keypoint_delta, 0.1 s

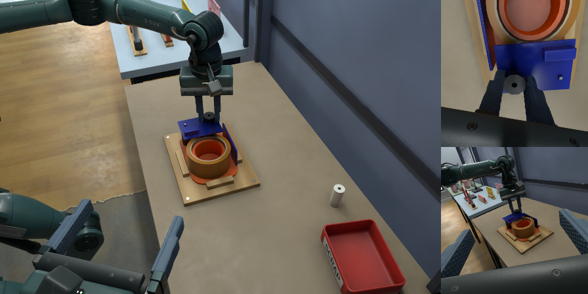R -121 360 251, 24 7 97, 97 -1 -24, 110. L -42 529 653, 0 100 0, -100 0 1, 25. Base. Camera 617, -2 69 72, 100 3 0

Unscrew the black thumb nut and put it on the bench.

R500500500 L501500500525500500475500501 B500500500
